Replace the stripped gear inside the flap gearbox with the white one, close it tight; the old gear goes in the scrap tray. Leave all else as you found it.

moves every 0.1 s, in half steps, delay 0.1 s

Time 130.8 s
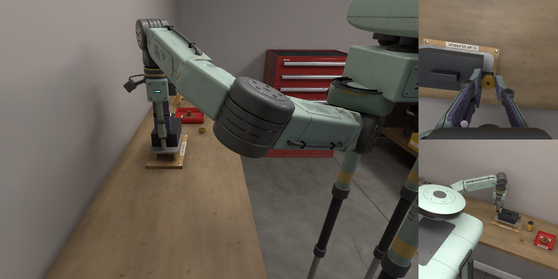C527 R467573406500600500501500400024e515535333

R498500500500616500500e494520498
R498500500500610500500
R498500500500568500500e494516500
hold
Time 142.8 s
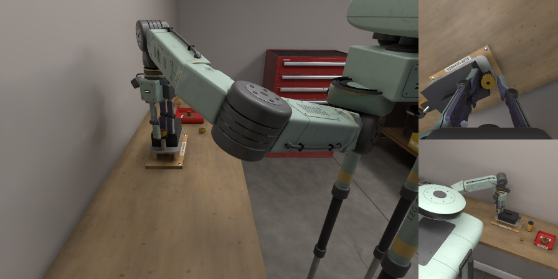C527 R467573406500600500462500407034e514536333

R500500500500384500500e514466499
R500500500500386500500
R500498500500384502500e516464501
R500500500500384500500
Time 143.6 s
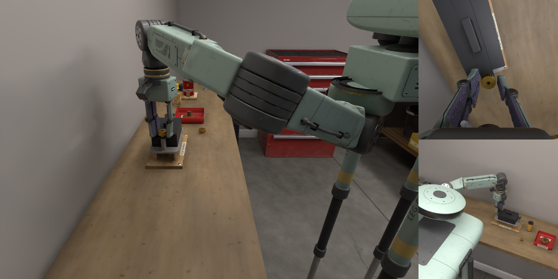C527 R467573406500600500598500478034e519526333

R500500500500386500500e498506498
R500500500500384500500
R500500500500384500500e500500500
R500500500500384500500
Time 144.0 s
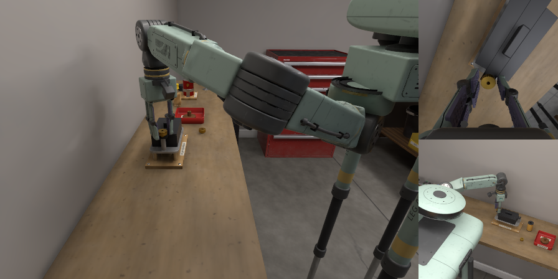C527 R467573406500600500580500560034e519526333

R500500500500384500500e498504500
R500500500500384500500
R500500500500384500500e500500500
R500500500500386500500e500502498
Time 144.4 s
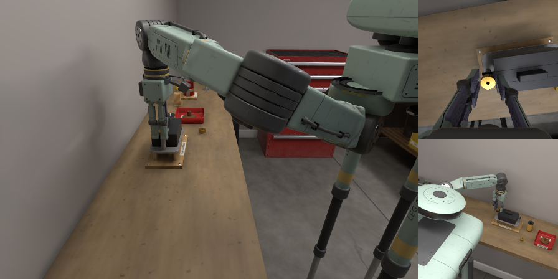C527 R466573406500600500505500600034e519525333

R500500500500386500500e498504500
R500500500500386500500e500502500
R500500500500386500500e500502500
R500500500500396500479e498506498
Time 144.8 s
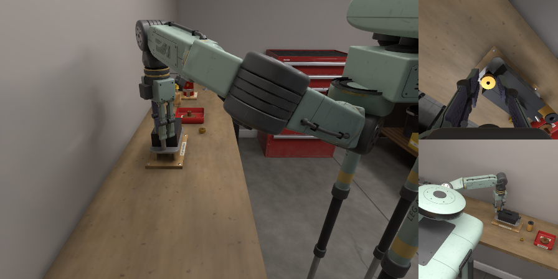C527 R467573406500600500427500568034e519526333

R500500500500442500500
R500500500500496500500
R500500500500552500500
R500500500500594500500
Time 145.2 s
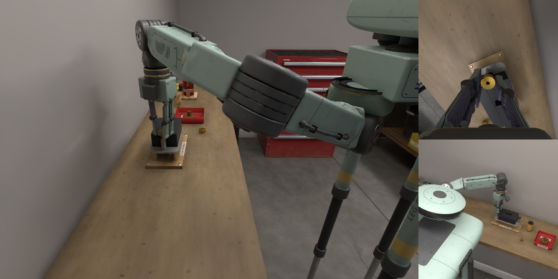C527 R466573406500600500415500553024e518528333

R500500500500610500500e488532497
R500500500500614500500
R500500500500616500500e490524501
R500500500500614500500e502496500
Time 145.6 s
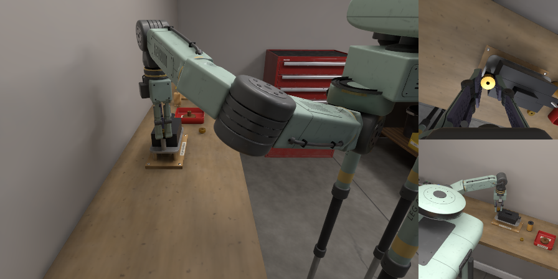C527 R466573406500600500473500596024e515534333

R500500500500614500500
R500500498500614500500e500500500
R500500498500616500500e504490500
R500500498500614500500
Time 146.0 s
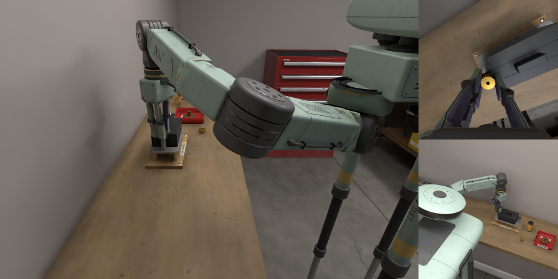C527 R467573406500600500556500583024e515535333

R500500498500614500500e500498500
R500500498500616500500e502494500
R500500498500614500500e500500500
R498500498500614500500e502496500
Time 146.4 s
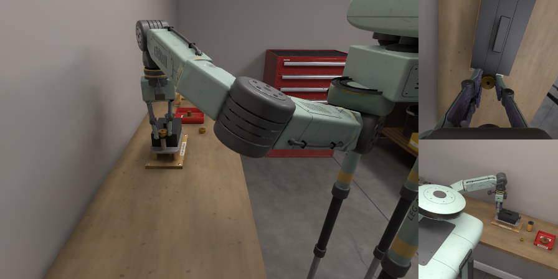C527 R467573406500600500599500512024e515535333

R498500500500616500500e498504500
R498500500500616500500e502496500
R498500500500614500500e502496500
R498500500500612500500e498506500
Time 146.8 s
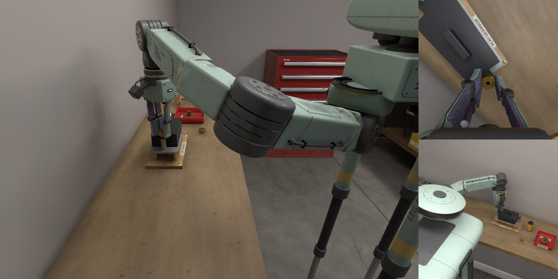C527 R467574406500600500573500432024e515534333

R498500500500614500500e502496500
R498500500500616500500e500500500
R498500500500616500500e502496500
R500498500500608500500e502494500
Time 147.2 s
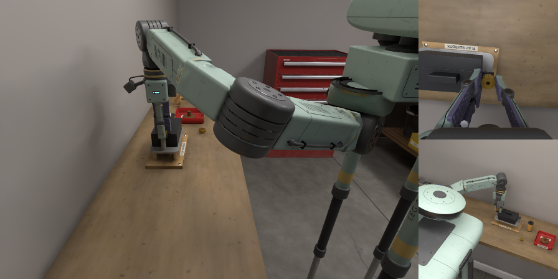C527 R466574406500600500497500400024e515535333

R502498500500570502500
R502498500500528500500
hold
R500498500500502500500
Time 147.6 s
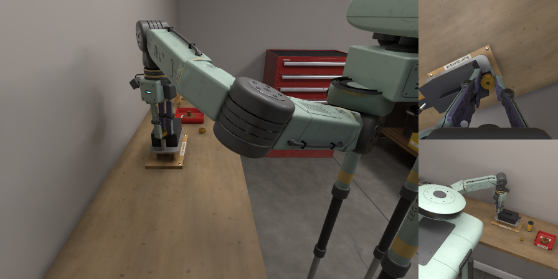C527 R466574406500600500458500409024e515535333

R500498500500508500500
R500498500500544500500e498506500
R500498500500578500500
R500498500500560500500
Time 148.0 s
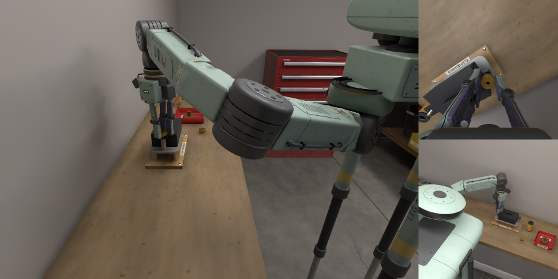C527 R466574406500600500439500420024e515535333

hold
hold
hold
R502498500500500500515
hold
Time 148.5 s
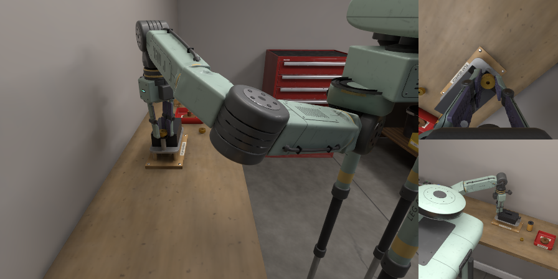C527 R466574406500600500426500433024e514538333

hold
hold
hold
hold
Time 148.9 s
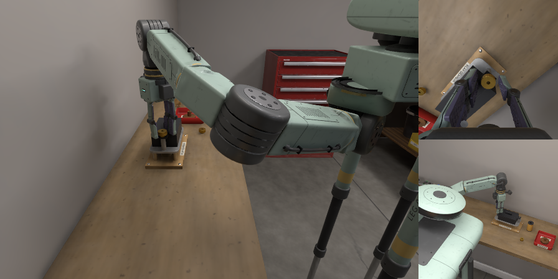C527 R467573406500600500426500433039e514538333

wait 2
R500474500500492500500e504480504
R502450504500476500500e507464510
R513452525500442500500e503456520
R525472551500412500500e500454530
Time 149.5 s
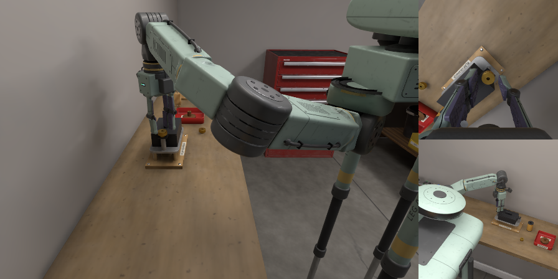C527 R467568406500600500432500427039e515534334

R536492576500398500500e498452538
R545506592500390500500e495452548
R549514598500386500500e495452554
R547518594500388500500e497454558
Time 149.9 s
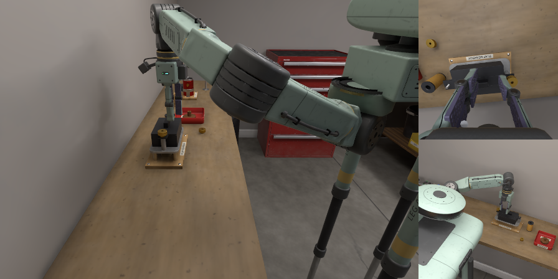C527 R474565421500600500499500400039e514523343

R543520588502396500500e499458558
R541524586502398500500e495468558
R538534578502400500500e479504553
R538548572500398500500e469526550
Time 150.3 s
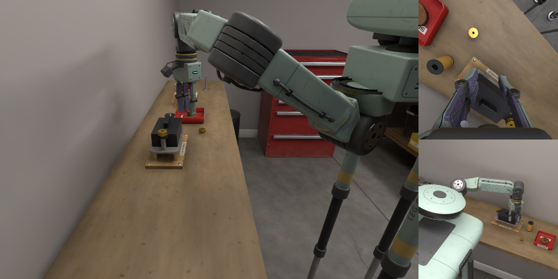C527 R484570441500600499571500430039e513514356

R534560570500396500500e465538550
R534564568502396500500e457562550
R527562553502408500500e454586538
R516558531500422500500e465576524
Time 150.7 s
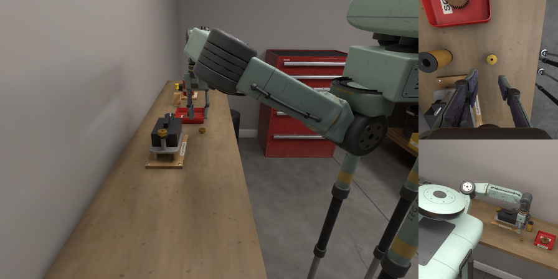C527 R492582457500600499600500499039e505523368

R507546514500444500500e483542511
R502520504500476502500e496512500
hold
R500498500502500500500
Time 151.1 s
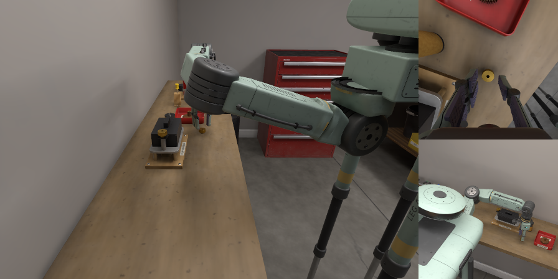C527 R494591461500600499592500539039e500533371

hold
R498506498
R498518500
R498528500
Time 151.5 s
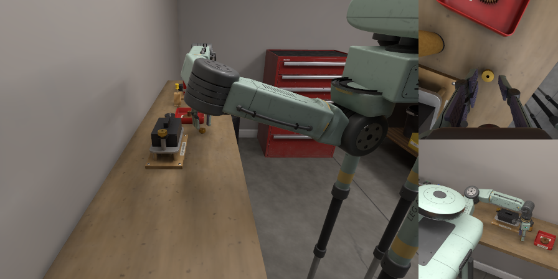C527 R494591461500600500592500540039e500534371

R500528500
R500522500
R500512500
hold
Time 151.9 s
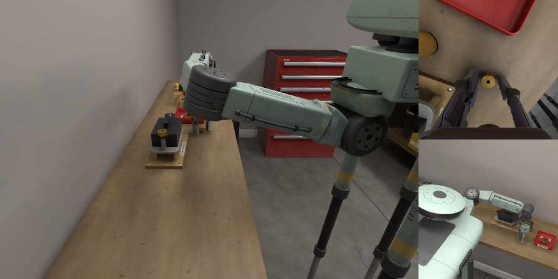C527 R493597461500600500592500539039e499537371

hold
R500498500500500500477
hold
R500500500
hold
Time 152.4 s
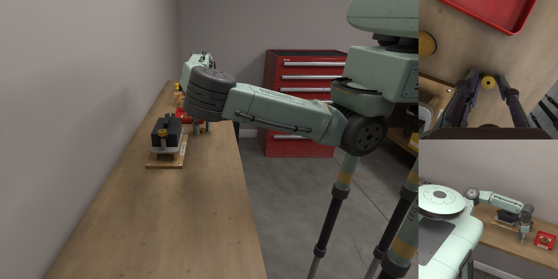C527 R493597461500600500592500539033e499537371

hold
hold
hold
hold
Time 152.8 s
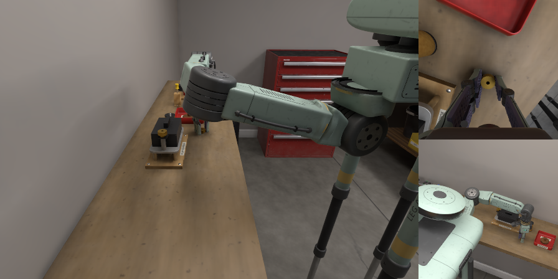C527 R493597461500600500592500539024e499537371

hold
hold
R500480500500474500500e506478502
R496460498500446500500e510464503
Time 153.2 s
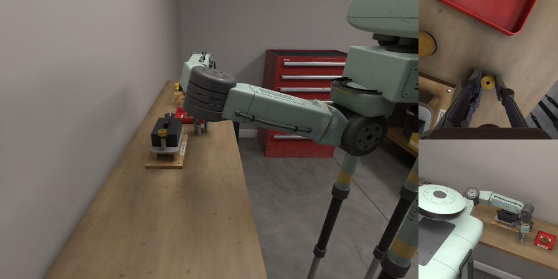C527 R493597461500600500592500539024e499537371

R488450493500424500500e512466495
R477448485500408500500e508482492
R467448480500398500500e507484488
R463450478500398500500e503494490
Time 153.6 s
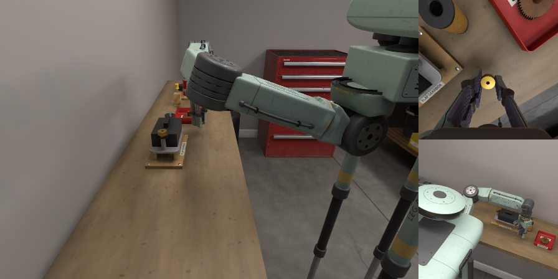C527 R490586459500600500550500587024e502530369

R463450478500398500500
R463452478500398500500
R461450476500398500500e508482494
R461452476500398500500e508484496
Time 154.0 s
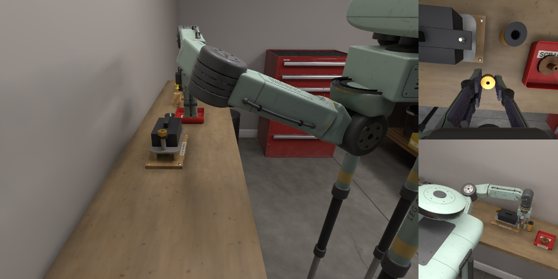C527 R482576454500600500483500598024e504527367

R457460474500398500500
R454464472498398500500e508484498
R452474470500398500500e502496496
R455488474500400500500
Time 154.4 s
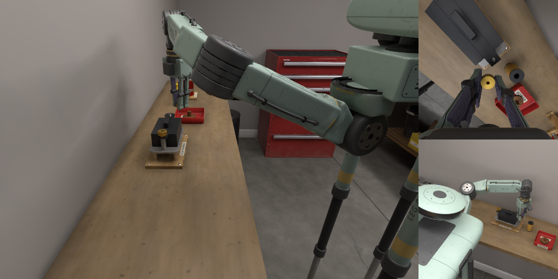C527 R473567449500600500418500558024e505523366

R471508481498414500500
R490524493498436502500
R498520498500462502500
hold
